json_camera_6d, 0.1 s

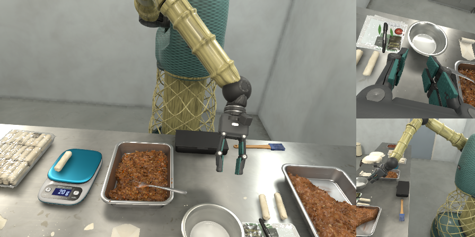R 144 136 677, -14 97 -22, -99 -13 7, 41. Camera 598, 8 -84 -54
{"arm": {"position": [0.144, 0.136, 0.677], "rotation": [-0.041, -0.226, -0.973, -0.989, -0.129, 0.072], "gripper": 0.041}}

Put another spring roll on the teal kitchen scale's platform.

{"arm": {"position": [0.196, 0.151, 0.676], "rotation": [-0.045, -0.236, -0.971, -0.990, -0.123, 0.076], "gripper": 0.041}}
